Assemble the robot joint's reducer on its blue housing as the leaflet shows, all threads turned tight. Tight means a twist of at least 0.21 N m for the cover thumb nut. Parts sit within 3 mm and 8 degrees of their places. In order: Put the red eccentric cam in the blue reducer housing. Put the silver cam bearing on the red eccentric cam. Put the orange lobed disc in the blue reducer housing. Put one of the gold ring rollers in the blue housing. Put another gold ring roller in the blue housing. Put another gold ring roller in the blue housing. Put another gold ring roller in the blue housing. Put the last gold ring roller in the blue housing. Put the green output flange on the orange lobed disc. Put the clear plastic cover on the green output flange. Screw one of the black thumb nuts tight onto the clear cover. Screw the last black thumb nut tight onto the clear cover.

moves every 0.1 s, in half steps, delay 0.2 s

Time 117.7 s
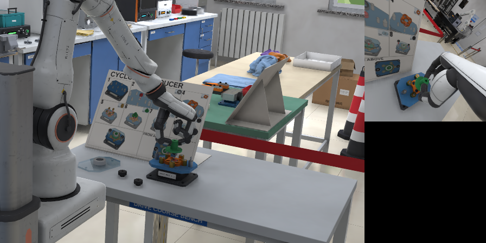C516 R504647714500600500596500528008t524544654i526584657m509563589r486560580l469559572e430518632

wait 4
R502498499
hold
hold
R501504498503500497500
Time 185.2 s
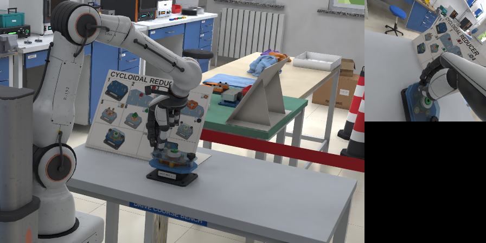C516 R490647721500600499463500593018t521544676i534584678m509583677r485560580l469560573e435543630

R499506498
R499508498500502500500
R501506498500516500500
R501502498500528500500
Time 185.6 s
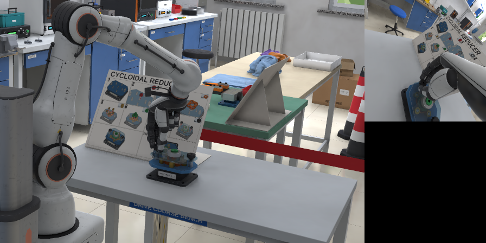C516 R490648721500600499464500593018t521544676i534584678m509583677r485560580l469560573e435543630

R501502498501532498500
R501502498501534498500
R501502498501534498500
R501502498501534498500
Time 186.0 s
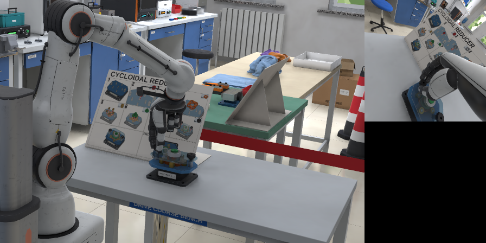C516 R490648721499600500483500599018t521544676i533584678m509583677r485560580l469560573e432543627

R502502499498534499500
R502502499498534499500
R501502498499534498500
R501504498499534498500
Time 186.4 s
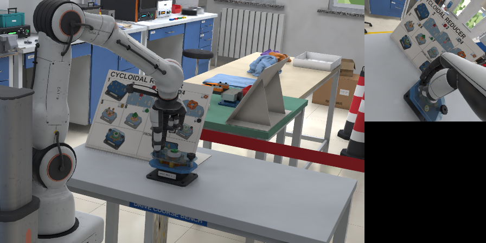C516 R490648721499600499509501600018t521544676i533584678m509583677r485560580l469560573e426542623

R501504498501534498500
R501504498501534498500
R501502498499534498500
R501504498498536499500
